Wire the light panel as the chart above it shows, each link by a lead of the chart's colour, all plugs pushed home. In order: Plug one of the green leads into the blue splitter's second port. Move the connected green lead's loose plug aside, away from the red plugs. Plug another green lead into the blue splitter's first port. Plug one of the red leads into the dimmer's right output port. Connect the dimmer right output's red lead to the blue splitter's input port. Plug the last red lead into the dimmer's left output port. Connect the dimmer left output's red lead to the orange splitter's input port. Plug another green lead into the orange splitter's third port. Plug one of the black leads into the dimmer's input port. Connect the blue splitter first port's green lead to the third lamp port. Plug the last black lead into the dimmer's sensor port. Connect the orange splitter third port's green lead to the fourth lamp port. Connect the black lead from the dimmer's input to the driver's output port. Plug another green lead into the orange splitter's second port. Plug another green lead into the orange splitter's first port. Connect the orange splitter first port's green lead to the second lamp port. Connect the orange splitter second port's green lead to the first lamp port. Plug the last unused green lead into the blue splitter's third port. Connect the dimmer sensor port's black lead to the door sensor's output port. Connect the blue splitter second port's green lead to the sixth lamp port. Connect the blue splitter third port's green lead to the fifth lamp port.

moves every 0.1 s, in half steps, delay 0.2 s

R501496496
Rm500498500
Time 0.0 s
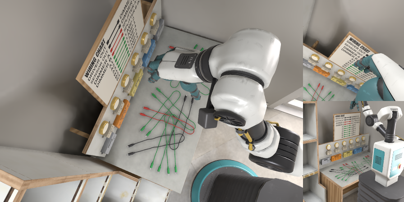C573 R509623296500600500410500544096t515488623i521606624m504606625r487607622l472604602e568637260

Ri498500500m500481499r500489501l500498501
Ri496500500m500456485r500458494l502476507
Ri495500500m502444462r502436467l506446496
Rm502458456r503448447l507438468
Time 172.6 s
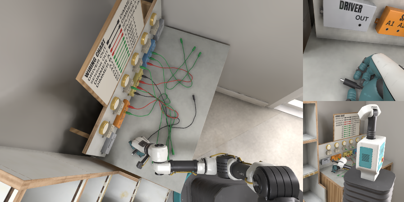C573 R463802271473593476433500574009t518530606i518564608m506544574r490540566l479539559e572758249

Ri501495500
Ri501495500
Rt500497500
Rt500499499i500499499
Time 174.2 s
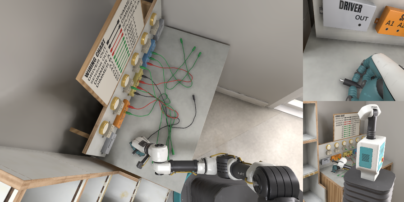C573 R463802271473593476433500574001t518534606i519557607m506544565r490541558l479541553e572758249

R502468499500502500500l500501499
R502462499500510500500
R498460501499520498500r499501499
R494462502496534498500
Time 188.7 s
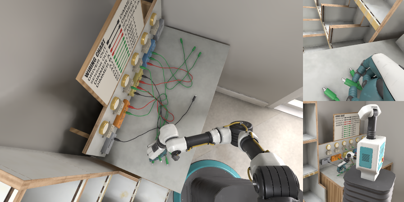C573 R494790263521596479406514469001t517535606i518556608m506545563r490543556l478542551e587746283

R470480535510562496500t502510495i502490494
R470482535510564501500t502511495
R473480536509564504500i502489494
R478480536507562507500
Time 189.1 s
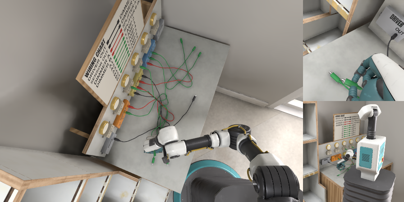C573 R489787270514596478402517509000t517535606i519556608m506545563r490543556l478542551e585748279

R480478539506562510500
R480478539506560513500
R481476541504562514500
R481478541502560515500
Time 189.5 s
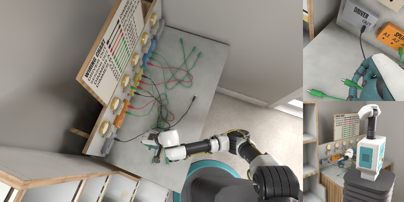C573 R484783277500598478413510547000t517535606i519556608m506545563r490543556l478542551e585751274

R482480540503560517500
R481484538503560517500
R480486539502562518500
R478490540502562518500
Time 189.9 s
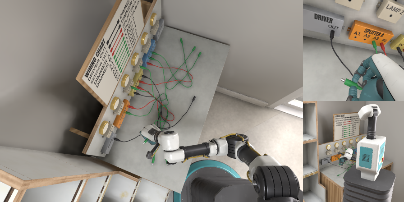C573 R480780285482597483437502577000t517535606i519556608m506545563r490543556l478542551e583753269

R478492540502560518500
R475496539503560517500
R472498539505560518500t502510495i502490494
R470502538506562517500t502508496i502492495
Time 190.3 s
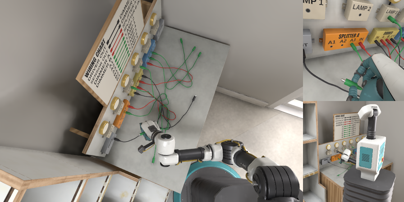C573 R475779294466594494471496596000t517535606i519556608m506545563r490543556l478542551e576755263

R469506536507562515500t502509495i502491494
R466512536509562514500t502508496i502492495
R463516535511558510500t501505498i500494497
R466522529511550507500i500495497
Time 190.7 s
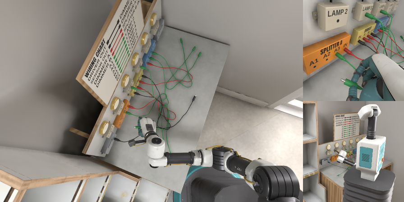C573 R469780302458590513511491599000t517535606i520556608m506545563r490543556l478542551e564755256

R471522518509540504500
R480520510508528502500
R489512505506516501500
R497506502504508500500
